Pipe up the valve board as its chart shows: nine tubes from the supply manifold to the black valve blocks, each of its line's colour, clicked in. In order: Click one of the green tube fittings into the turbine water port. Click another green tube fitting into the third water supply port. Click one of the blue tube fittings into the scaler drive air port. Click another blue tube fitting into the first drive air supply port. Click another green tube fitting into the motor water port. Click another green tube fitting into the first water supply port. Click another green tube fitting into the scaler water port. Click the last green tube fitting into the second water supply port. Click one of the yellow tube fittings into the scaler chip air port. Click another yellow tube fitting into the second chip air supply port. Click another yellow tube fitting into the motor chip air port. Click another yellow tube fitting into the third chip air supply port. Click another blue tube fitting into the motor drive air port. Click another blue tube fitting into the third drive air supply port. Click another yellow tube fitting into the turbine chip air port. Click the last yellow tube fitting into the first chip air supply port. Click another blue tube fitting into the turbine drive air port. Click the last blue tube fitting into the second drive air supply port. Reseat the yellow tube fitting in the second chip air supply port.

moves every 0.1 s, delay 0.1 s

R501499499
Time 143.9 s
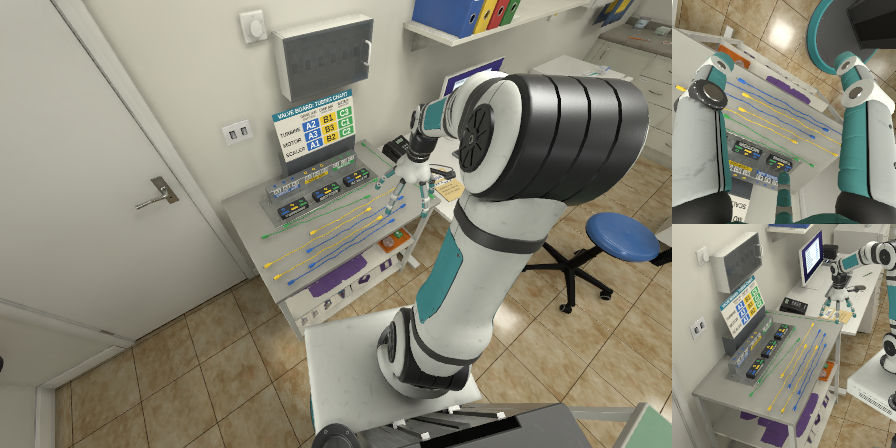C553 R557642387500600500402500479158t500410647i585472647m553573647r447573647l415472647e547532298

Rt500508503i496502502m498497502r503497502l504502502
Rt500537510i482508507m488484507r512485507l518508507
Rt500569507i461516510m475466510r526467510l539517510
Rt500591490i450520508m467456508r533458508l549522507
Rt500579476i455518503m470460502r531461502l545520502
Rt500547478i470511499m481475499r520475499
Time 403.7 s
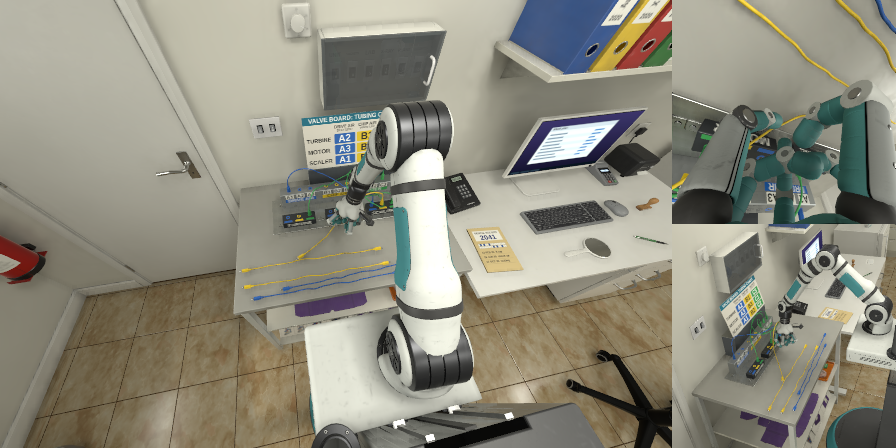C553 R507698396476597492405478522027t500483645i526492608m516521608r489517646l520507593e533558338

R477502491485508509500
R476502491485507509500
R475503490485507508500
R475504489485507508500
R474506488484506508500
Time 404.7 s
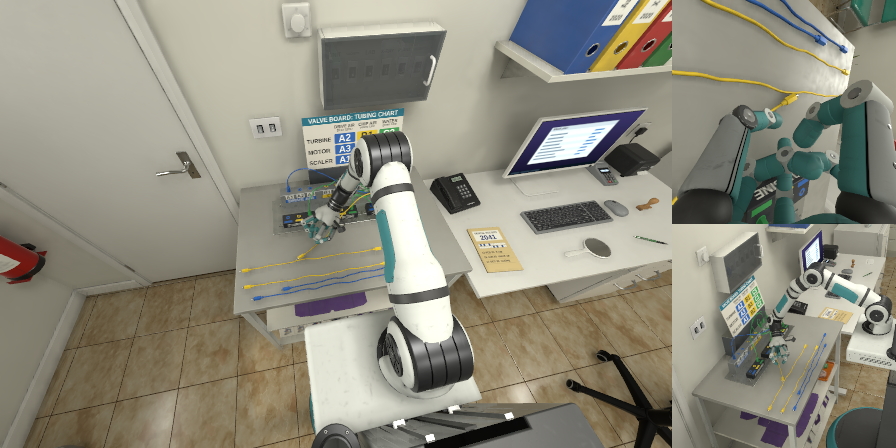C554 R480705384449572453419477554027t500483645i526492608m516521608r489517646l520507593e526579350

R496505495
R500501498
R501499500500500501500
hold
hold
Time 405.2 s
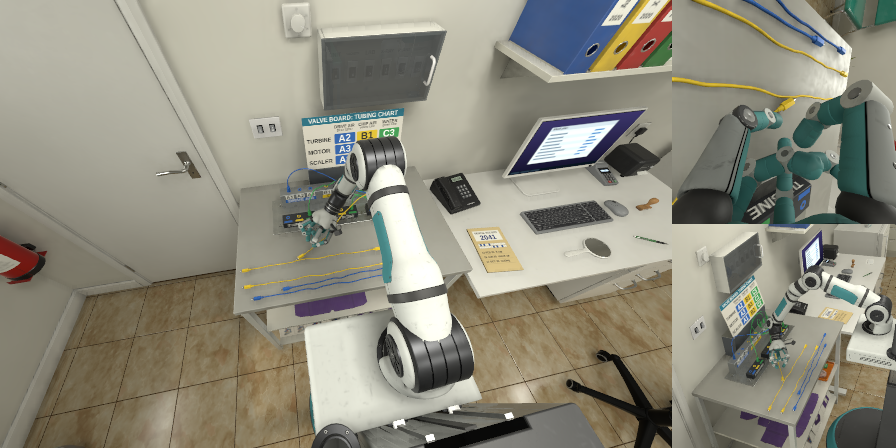C554 R477708382449571451419478554027t500483645i526492608m516521608r489517646l520507593e525583352

R494506492500498500500
R487513486500496500500
R485515484500496500500
R487513486500496500500
R490511488
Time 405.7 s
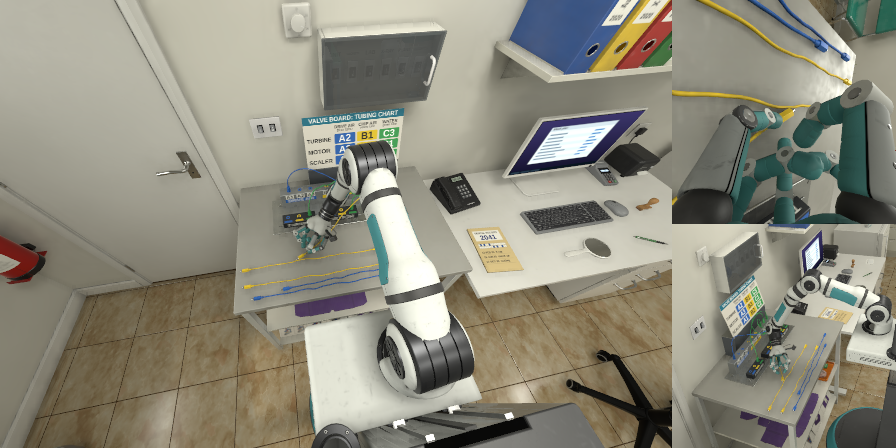C554 R472713377451571449416478550027t500483645i526492608m516521608r489517646l520507593e521586352

R492509490
R495505493
R498502496
R500501498
hold
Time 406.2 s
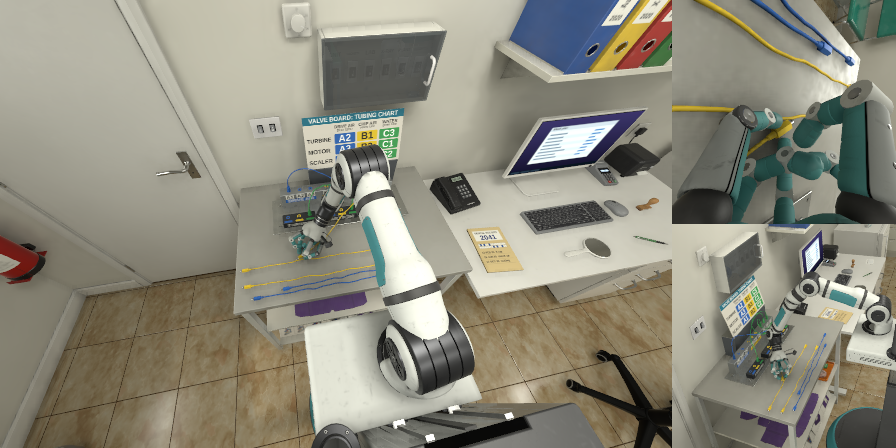C553 R468717373452571448415478549026t500484645i526492608m516521608r489517646l520507593e517588352

R501499499
hold
Rt500509500r505492500
Rt500512499r507489496
Rr507488495
Rt500508498r509486491
Rt500514493r509485489
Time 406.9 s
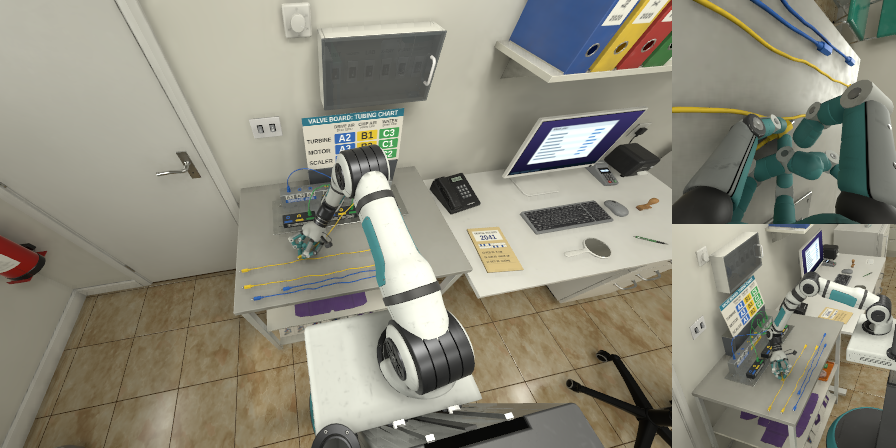C554 R468717373452571448415478549016t500492646i526492608m516521608r493512646l520507593e517588352

Rt500520486
Rt500521486
hold
Rt500517487
Rt500513489
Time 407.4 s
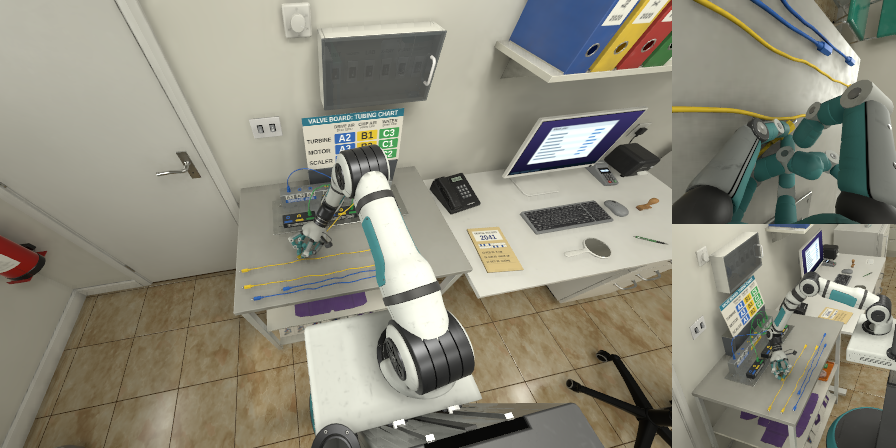C554 R468717373452571448415478549014t500497644i526492608m516521608r495515646l520507593e517588352

hold
hold
R501490499502499500500
R501480500504498500500
R502471503509496499500
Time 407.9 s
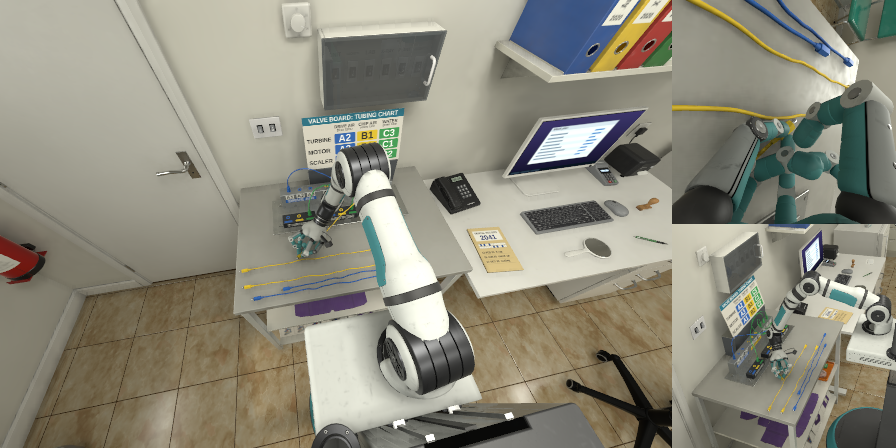C554 R468713373453572449415477547014t500497644i526492608m516521608r495515646l520507593e517584350

R504466505513494499500
R505465507516493498500
R506468510517493498500
R507471513517493497500
R509474514516493497500
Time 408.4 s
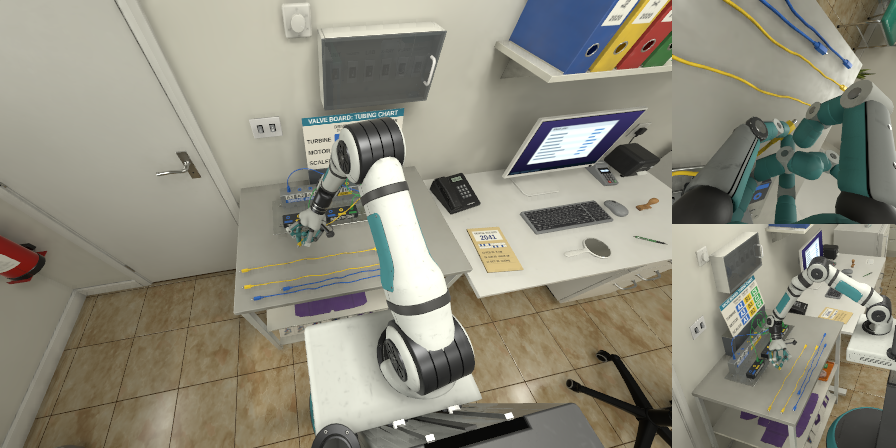C553 R471696379461586468409469528014t500497644i526492608m516521608r495515646l520507593e519563339

R509477515516493497500
R510480517517493496500
R510481518517494496500
R511482518517494496500
R511484519517493495500
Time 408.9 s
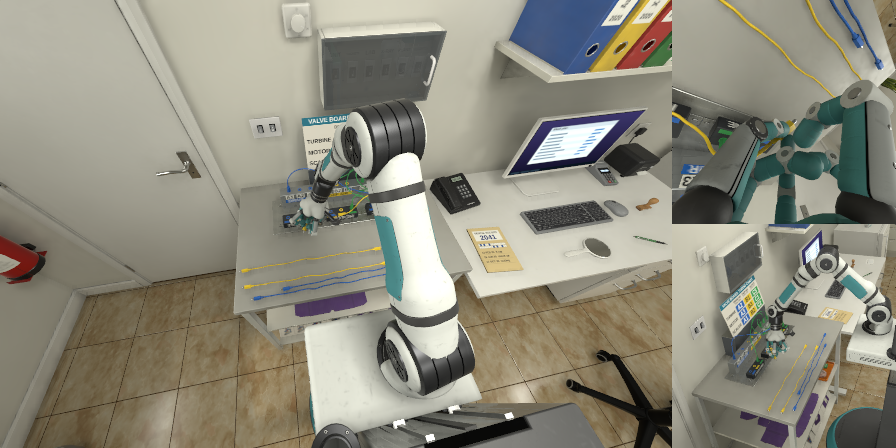C553 R476686390469595493405469506014t500497644i526492608m516521608r495515646l520507593e522552329

R511486519516493495500
R512487520516494495500
R513488521517494494500
R513489522517493494500
R513490523516493494500
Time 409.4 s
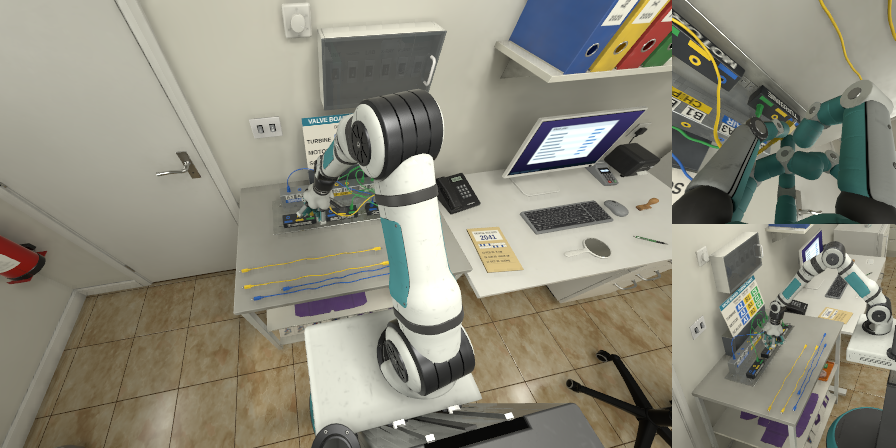C553 R482679403477596519403480485014t500497644i526492608m516521608r495515646l520507593e523547324

R514490524516494495500
R515491525517494495500
R515492526517493495500
R516493528517493495500
R518494530517494495500
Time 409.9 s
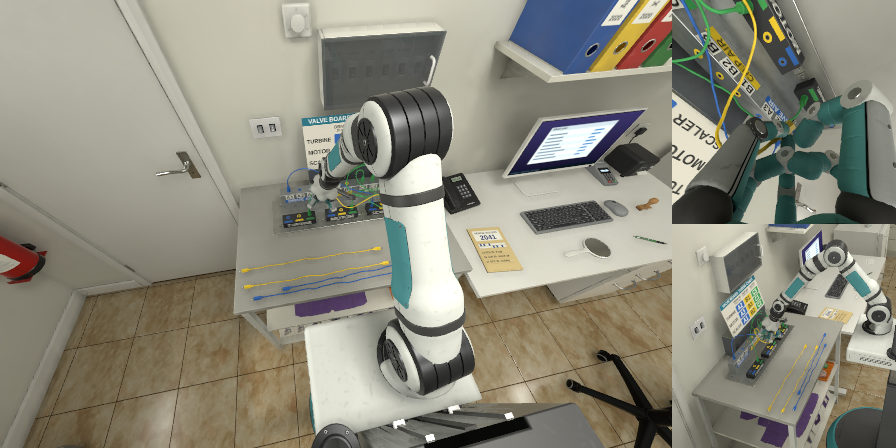C553 R490675419482587546405497468014t500497644i526492608m516521608r495515646l520507593e525546324

R519496533517494496500
R518499534516493497500
R519503535515494498500
R518508536513494500500
R517515536512493500500
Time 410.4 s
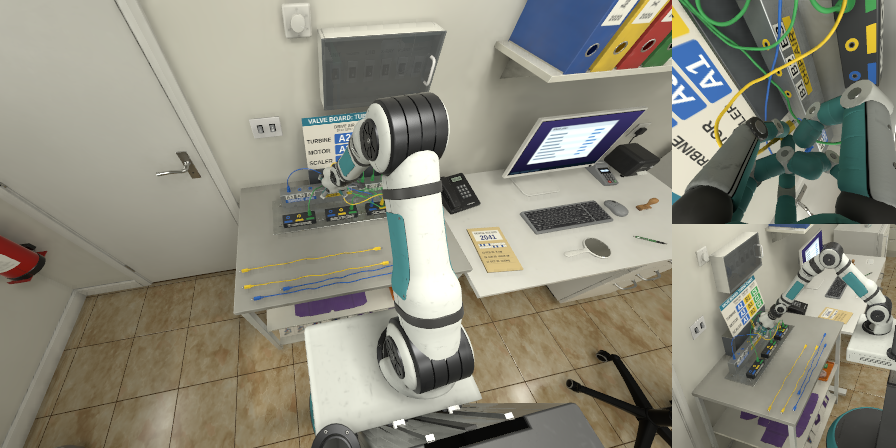C553 R498675439479572566410512458014t500497644i526492608m516521608r495515646l520507593e528553333

R512520531510494501500
R507523523507495501500
R504522515504496501500
R502518509502498500500
R501511505
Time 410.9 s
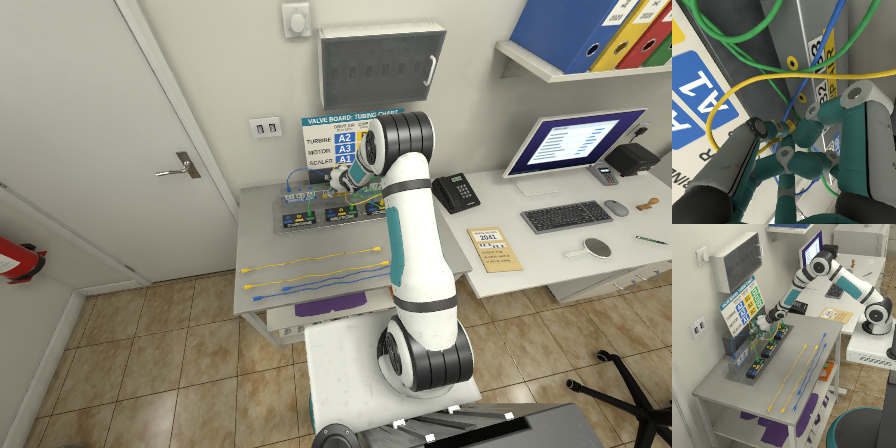C554 R501687450472564571414516451014t500497644i526492608m516521608r495515646l520507593e530566344

hold
R501500499
hold
hold
R504501498501501501500
R509505497503501503500
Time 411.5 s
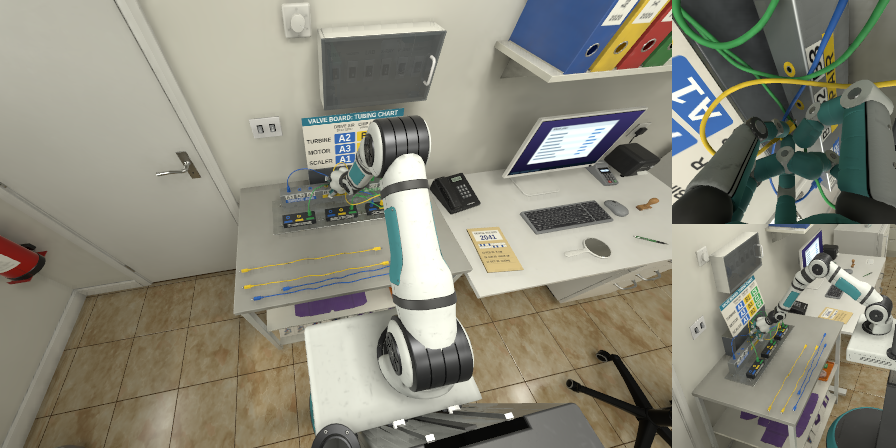C554 R501688451472564572414516452014t500497644i526492608m516521608r495515646l520507593e530567345

R510507497503501503500
R505506498
R502504500
R503501504
R504499505
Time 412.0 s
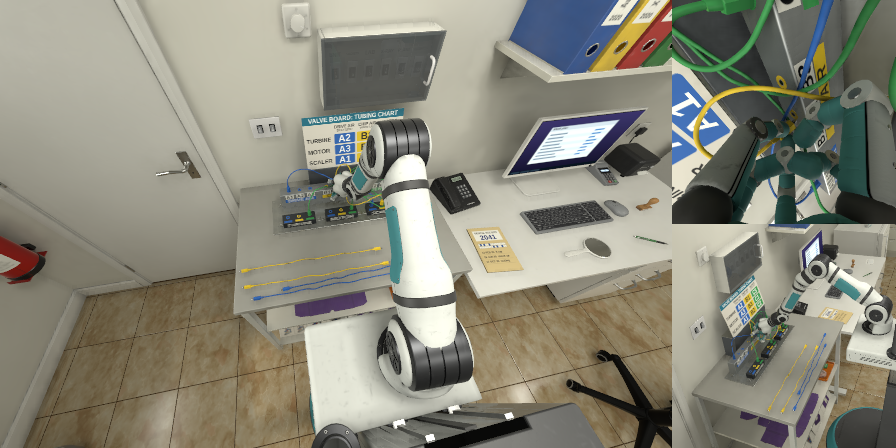C554 R503692451471561574413515453014t500497644i526492608m516521608r495515646l520507593e532570347

R503499503
R502501501
R501503499
hold
hold
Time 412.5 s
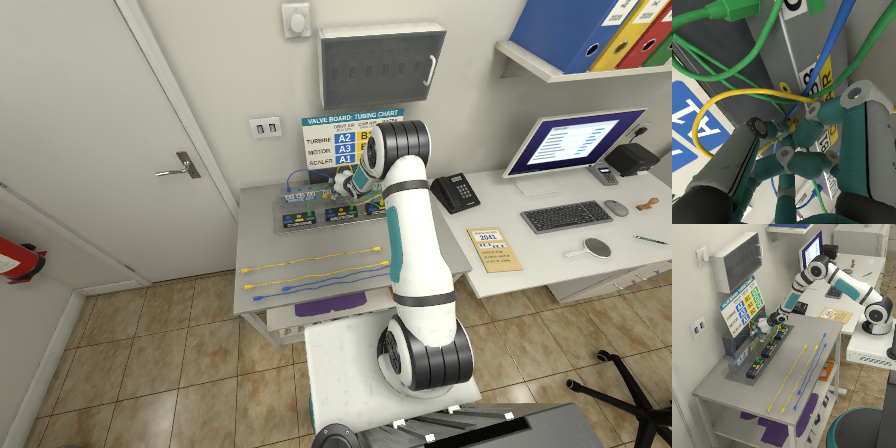C553 R504692453471561574413515453014t500497644i526492608m516521608r495515646l520507593e532571347

R500501499500501500500
R500503498500504499500
R499505497500508499500
R498506496500510498500
R497507496500509497500
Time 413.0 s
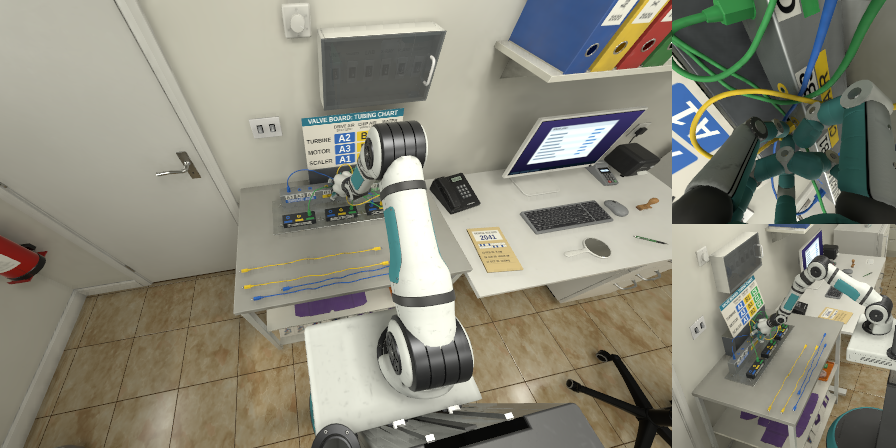C553 R504693453478561576409516461014t500496644i526492608m516521608r495514646l520507593e528571347

R499508497500500497500
R501507499500491497500
R503507500499487498500
R503507499499486499500
R503507499499486499500
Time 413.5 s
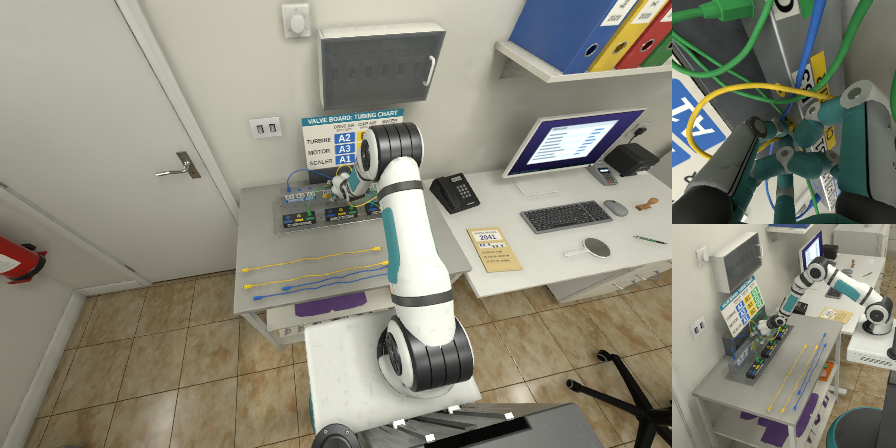C553 R504694453473560575414520453014t500495644i526492608m516521608r493512645l520507593e531573349

R502507499500488499500
R501506499500498499500
R499506498499508499500
R497507497499512499500
R497507497499512499500
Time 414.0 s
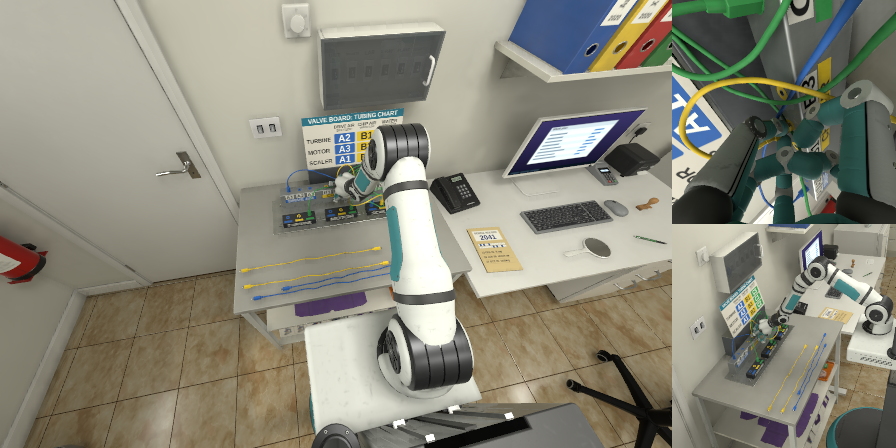C553 R504695453471560575416522450015t500495644i526492608m516521608r492512645l520507593e530573349

R498507497499508499500t500503498
Rt500507495
Rt500511492
Rt500515489
R501505499498501499500t500518487
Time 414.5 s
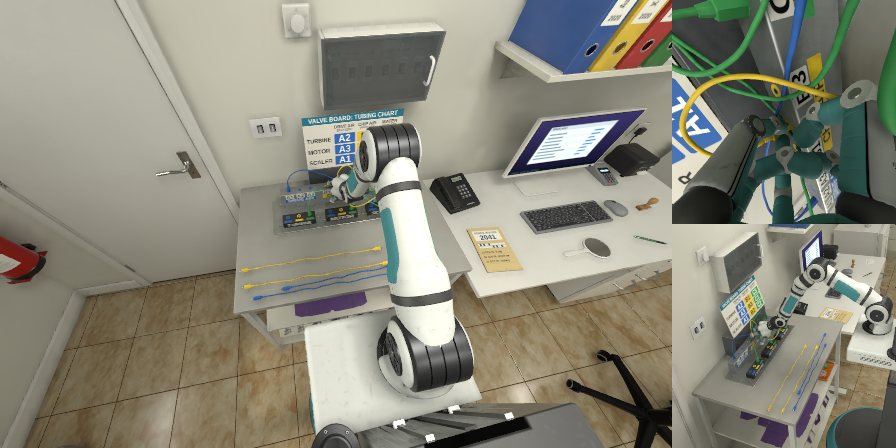C553 R503695452479560577412522458015t500493645i526492608m516521608r491510645l520507593e528573349

R499505499499506499500t500521485
R498505498499509500500
R500505498499502500500
R502505499499492499500
R503505500499487499500
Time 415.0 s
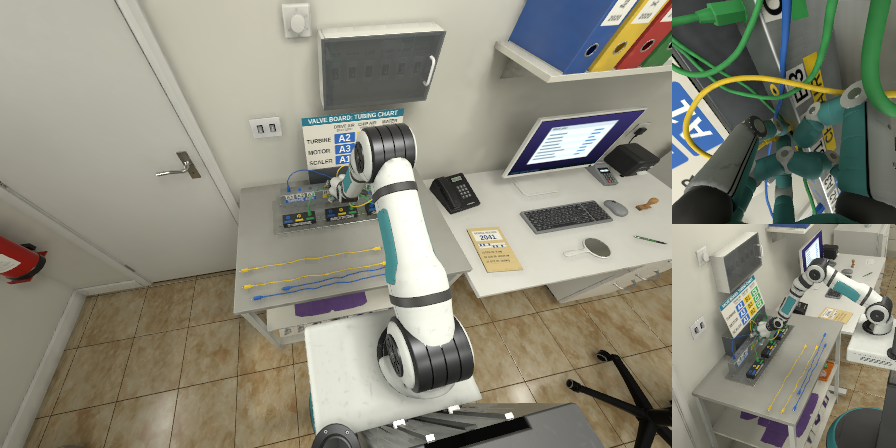C553 R503695452483560578410523462015t500495645i526492608m516521608r491511645l520507593e528573348

R503505500499486500500
R503505500499486500500
R502505500498488500500
R500505499498498500500
R498505497499508500500
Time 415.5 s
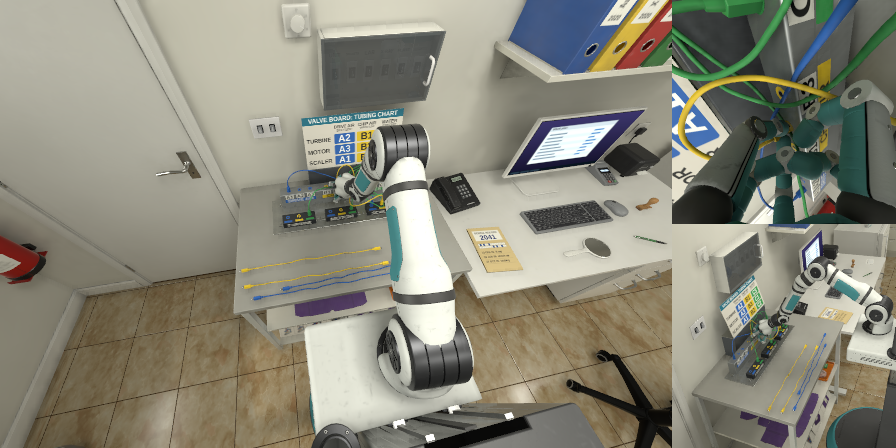C553 R504695453466560572420523444015t500496644i526492608m516521608r491512645l520507593e533574350

R497505497499512499500
R497505497499512499500
R498506497499508499500
hold
hold
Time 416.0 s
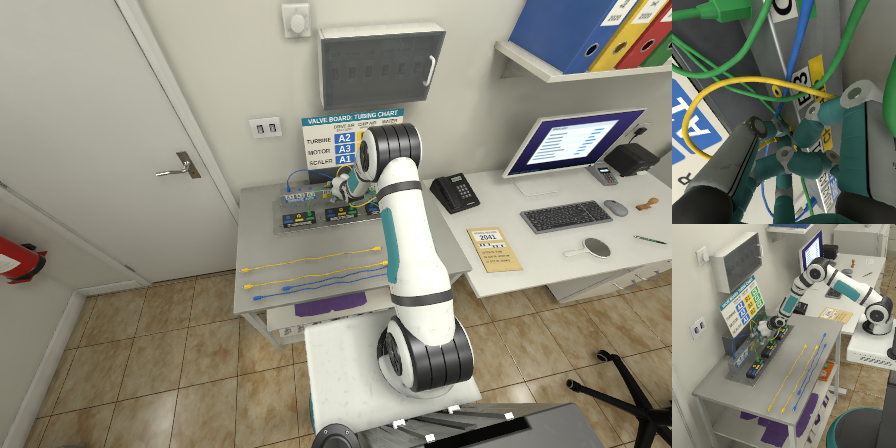C553 R504695452479560577412523459015t500495644i526492608m516521608r492512645l520507593e528573349

R500505498499500500500
hold
hold
R500503498498500501500
R501501498498500502500
hold
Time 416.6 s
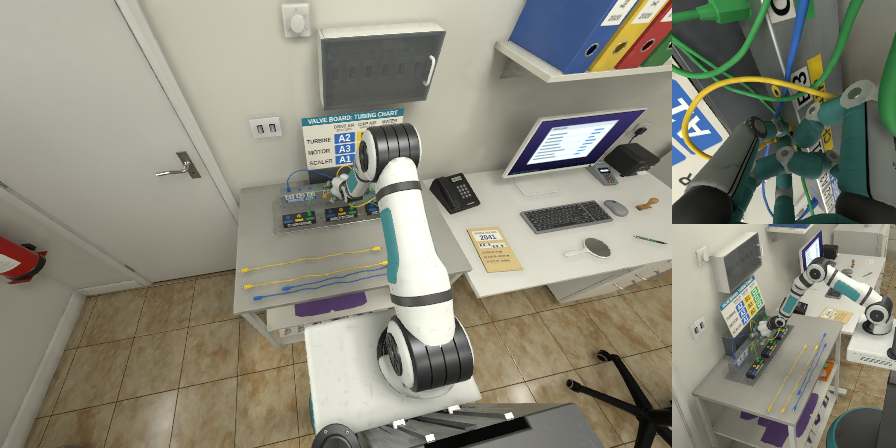C553 R504695452479560577412522459015t500495644i526492608m516521608r492512645l520507593e528573348

hold
Rt500491502r500499498
Rt500487501r495507500
R500501499t500486501
Rt500485501r496508499
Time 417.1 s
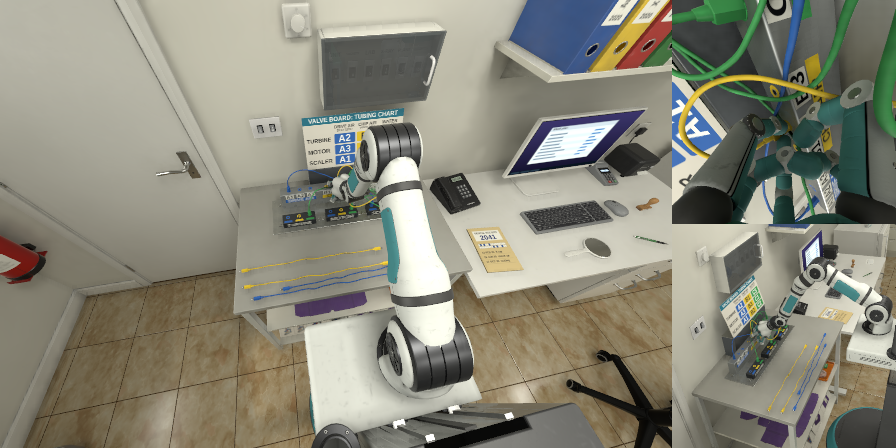C553 R504695452478561576411521458019t500490645i526492608m516521608r491512644l520507593e529573348

Rt500495501r498503501
Rt500501500r500499502
hold
hold
Rt500502500r501498500
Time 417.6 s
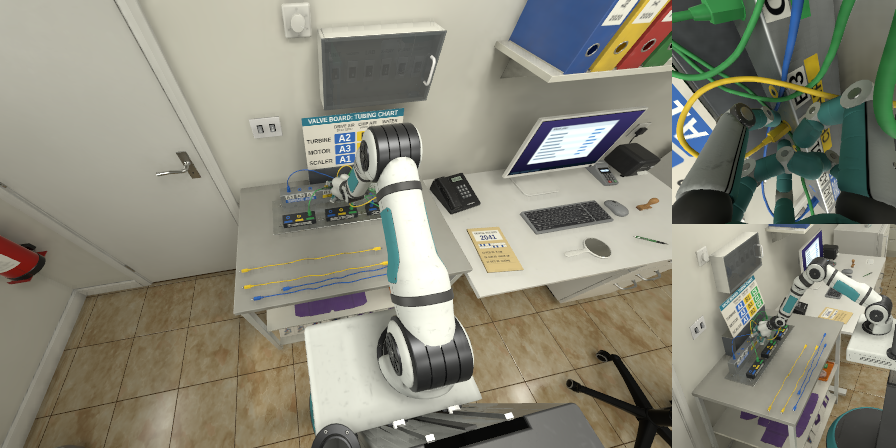C554 R504696452478561576411521458029t500482646i526492608m516521608r487518647l520507593e529573348

hold
hold
R501495501500498502500
R502491503500496503500
R502489503500496503500
R501490502500496503500
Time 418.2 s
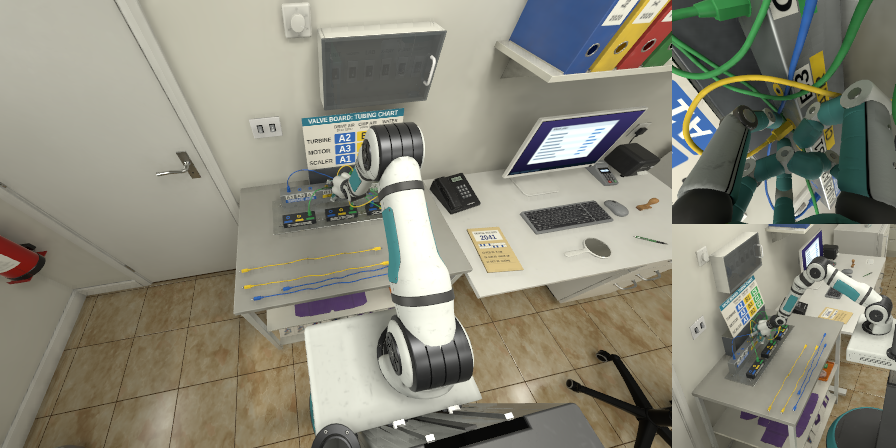C554 R504693453474560575412518455027t500483646i526492608m516521608r488517646l520507593e531572347

R501493501
hold
hold
hold
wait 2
Rt500512499r506491498
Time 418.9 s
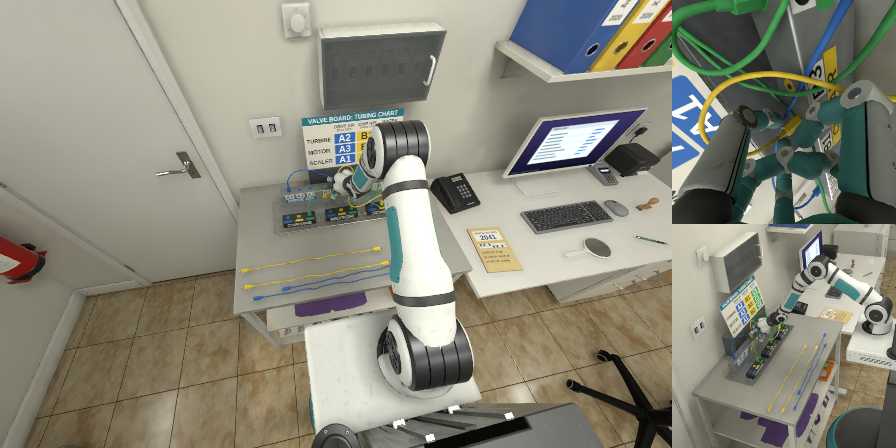C554 R504691453471560574413516453027t500483646i526492608m516521608r488517646l520507593e532571347

hold
Rt500509499r507491497
Rt500505499r507490496
Rt500510494r508489495
Rt500515490r507489494
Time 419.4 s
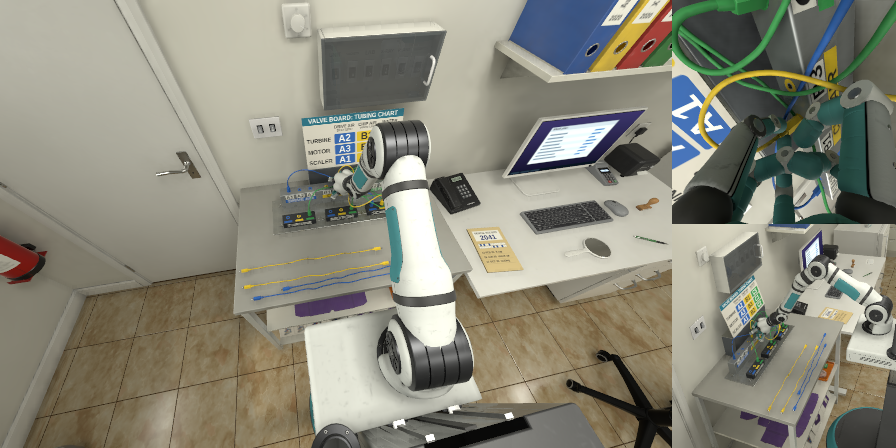C553 R504691453471560575413517453015t500492646i526492608m516521608r493510647l520507593e532571347

Rt500515489
Rt500516489
Rt500516488
Rt500516488
hold
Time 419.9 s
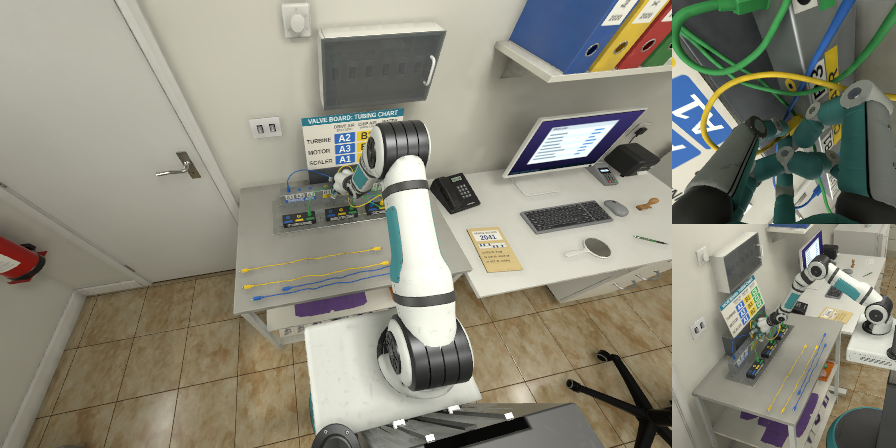C553 R504691453471560575413516453014t500496644i526492608m516521608r493512647l520507593e532571347

hold
R501502499
R501504498
R501506498500504500500
R500507498500506500500
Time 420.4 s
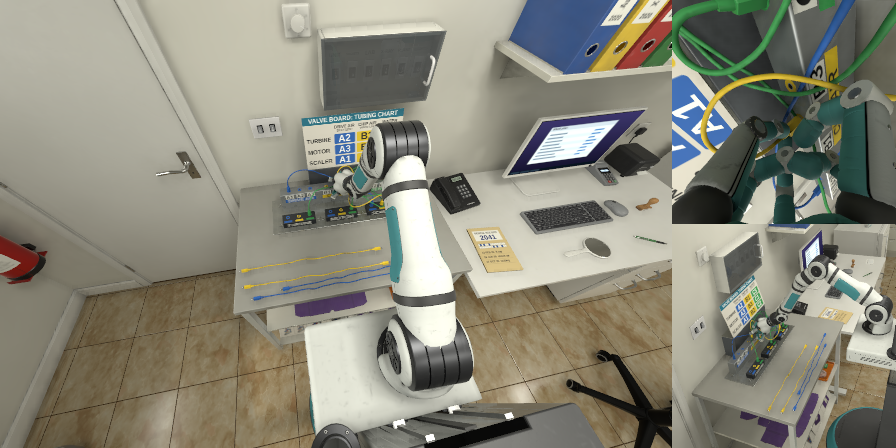C553 R504691454472559576412516455014t500498642i526492608m516521608r492513648l520507593e531571348

R500508498499501500500
R501508498499495499500t500496504
R502509498499492499500t500495504
R502509498498491500500
Rt500501499
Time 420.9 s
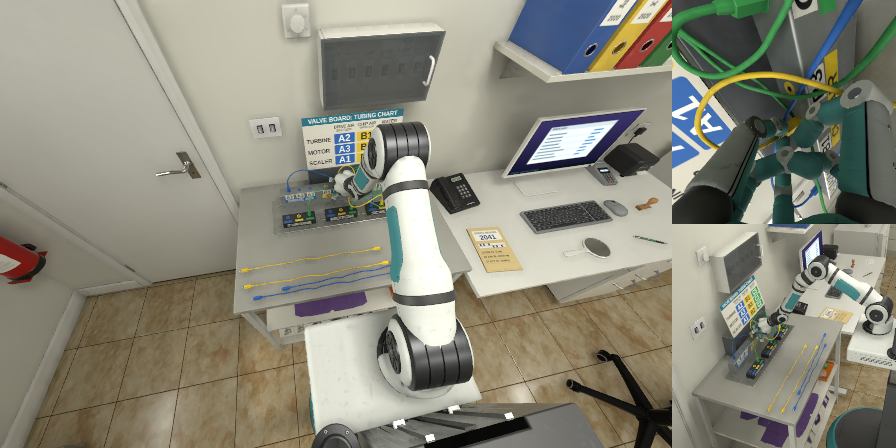C553 R504692454468559574415517450015t500494645i526492608m516521608r490510647l520507593e532572349

Rt500506494
Rt500508494
hold
hold
R500508498499503500500
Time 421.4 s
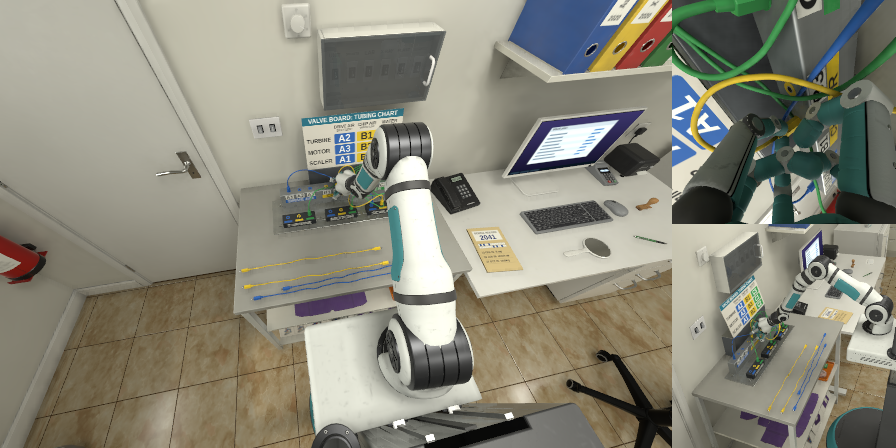C553 R504692454465559573417516447015t500494644i526492608m516521608r490509647l520507593e533573349

R499509497499507500500
R499509496499510499500
R498510497498510499500t500504500
R500510498498502499500t500508497
R501510498498494499500t500513495
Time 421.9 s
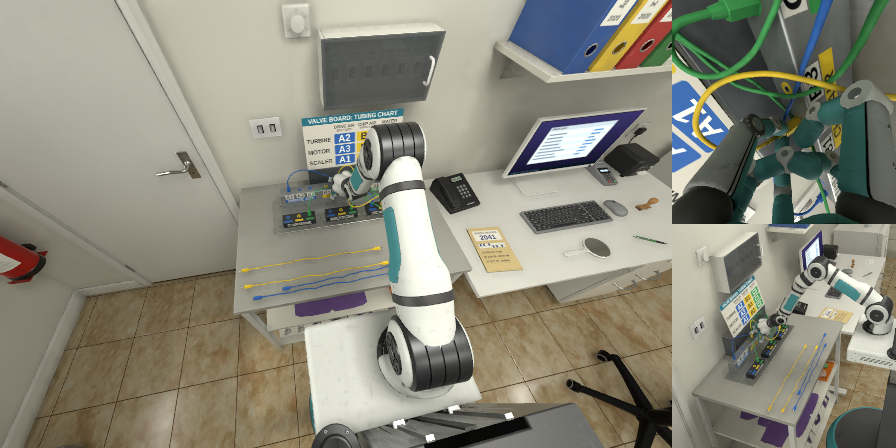C553 R504692454475559577411517458015t500493645i526492608m516521608r490509647l520507593e530572349

R501511498498494500500t500516491
Rt500519487
R499511497t500516488
hold
hold
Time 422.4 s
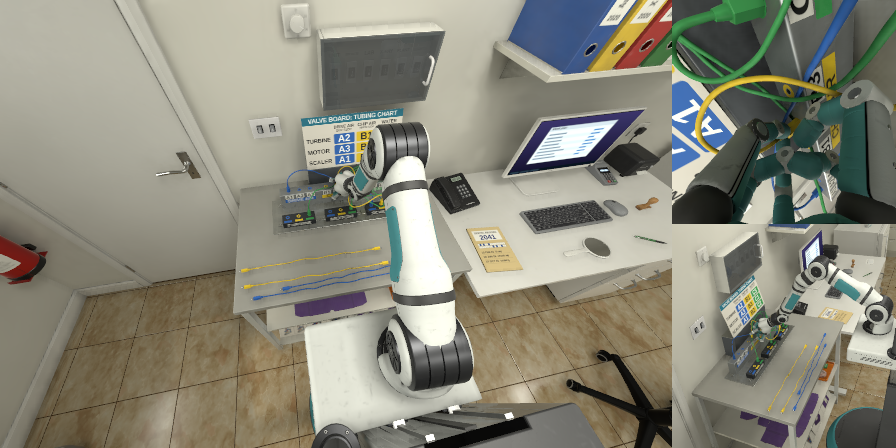C553 R504692454470559575413517453014t500499643i526492608m516521608r490513648l520507593e532572349

Rt500481506r496508500
Rt500483504
Rt500484503r497509500
Rt500481503r499507499
Rt500494501r501499498
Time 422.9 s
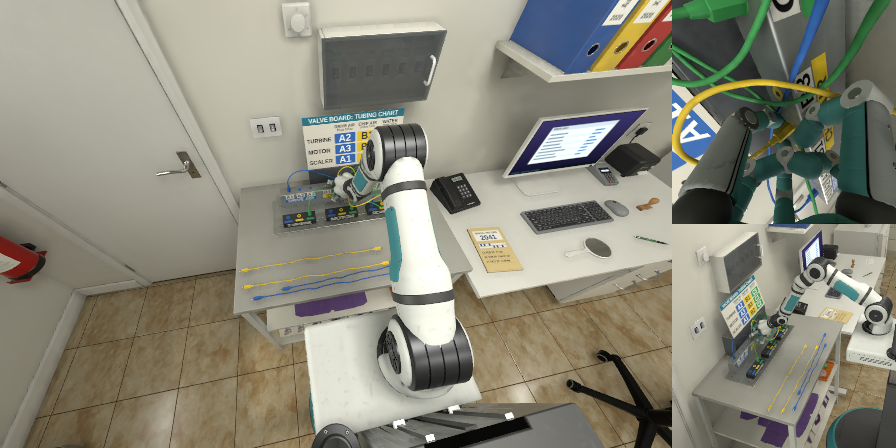C554 R504695453470560574414516452030t500482646i526492608m516521608r486520648l520507593e532573349

Rt500501500r501496499
Rt500508498
Rr501497500
Rt500503499
hold
hold
